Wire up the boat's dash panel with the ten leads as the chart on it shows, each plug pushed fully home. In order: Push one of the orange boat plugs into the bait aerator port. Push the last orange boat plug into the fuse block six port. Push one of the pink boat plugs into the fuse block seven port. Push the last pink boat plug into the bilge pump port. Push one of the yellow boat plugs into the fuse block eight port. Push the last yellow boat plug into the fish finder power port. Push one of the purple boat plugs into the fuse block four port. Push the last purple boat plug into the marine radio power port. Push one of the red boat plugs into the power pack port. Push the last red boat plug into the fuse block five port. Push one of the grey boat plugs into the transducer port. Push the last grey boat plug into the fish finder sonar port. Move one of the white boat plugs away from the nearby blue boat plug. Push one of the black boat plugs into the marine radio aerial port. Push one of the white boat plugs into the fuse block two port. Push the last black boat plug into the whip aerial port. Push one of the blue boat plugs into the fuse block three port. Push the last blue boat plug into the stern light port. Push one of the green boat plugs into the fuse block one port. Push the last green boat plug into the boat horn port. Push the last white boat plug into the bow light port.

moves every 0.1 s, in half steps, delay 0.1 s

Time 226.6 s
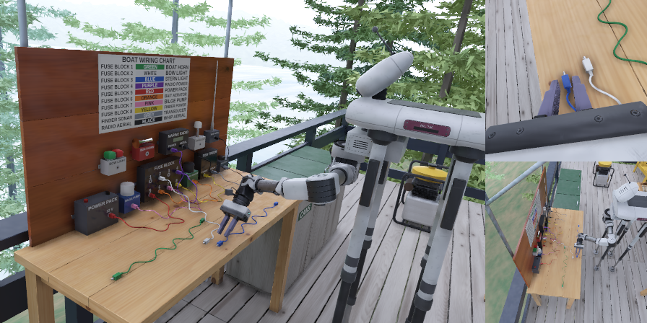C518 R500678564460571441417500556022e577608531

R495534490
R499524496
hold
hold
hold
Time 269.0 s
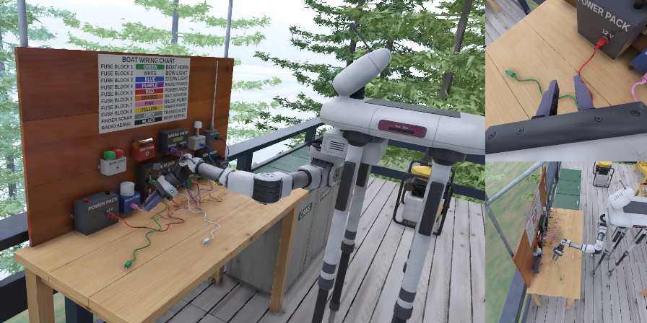C518 R426659564439571464450500586026e533611529

R500528420498464499500
R500530420499464502500
R500530418499462502500
R502530420500462500500
R502528420500462500500
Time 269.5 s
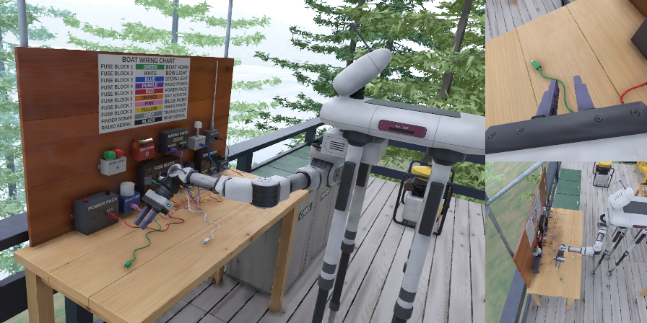C518 R427667542454570446424500565026e532615530

R503528423500464500500
R503524435500468500500
R501518454500472500500
R500508475
hold
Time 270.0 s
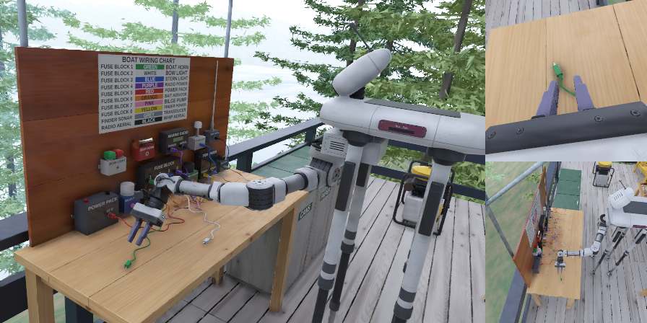C518 R427673526471570435409500541026e529619534

hold
hold
R499508483498490499496
R499514466498482499500
R499520460500478500500
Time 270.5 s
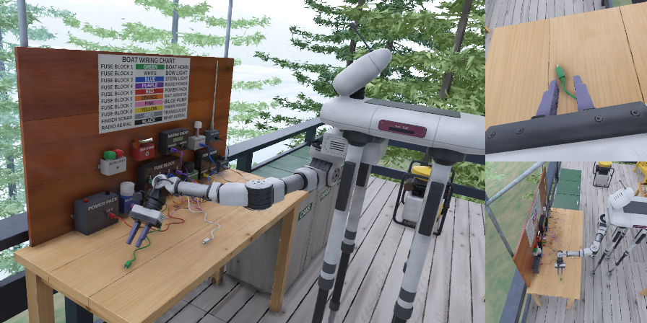C518 R427674523474570433407500536026e528620535

R498520461500478500500
R499524466500478500500
R499530470500480500500
R499538478499486502500
R498538487
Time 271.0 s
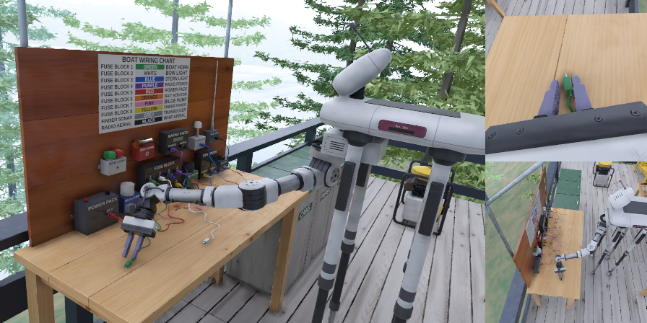C518 R427680514487570430402500518022e523623542

R499524496
hold
hold
hold
R498500499500500500478
hold
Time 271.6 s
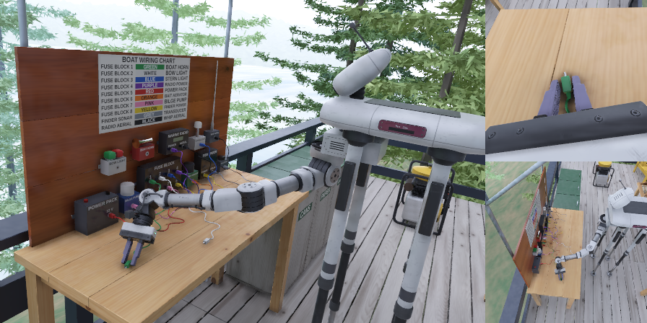C518 R427684513488570429401500517022e522626543

R500500500
hold
hold
hold
R500498500500502500500
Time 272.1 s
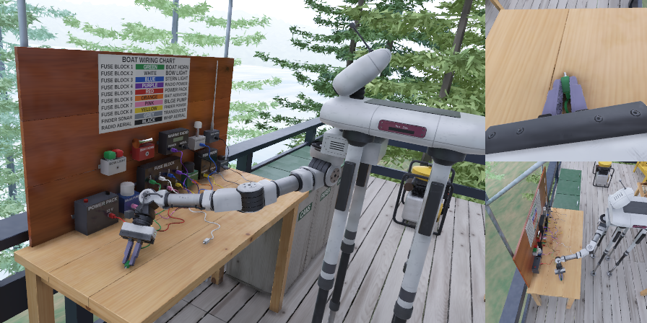C518 R427684513488570429401500517013e522626544

R497482501500512500500
R495464503500524500500
R496442511501532498500
R496428524501538498500
R495426545500540500500
